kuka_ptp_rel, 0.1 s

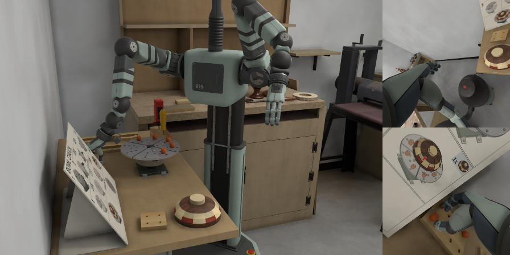R joints 115 10 9 100 34 15 36, 531 -311 64, -1 0 -100, 72 -70 0, 33, tips 13 16 104, 19 62 105, 6 62 106, -8 34 55. L joints 159 -13 -51 132 -41 -3 -12, 416 352 319, -1 1 -100, -98 -18 0, 81, tips 13 31 88, 18 -110 90, 4 -111 90, -11 -111 88. Torso joints 820. Base. Camera 1505 608 654, -85 -42 -32, -45 89 1

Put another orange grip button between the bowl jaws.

R: PTP_REL {A1 -0.70, A2 -0.07, A3 0.01, A4 -0.42, A5 -0.07, A6 0.25, A7 0.11}
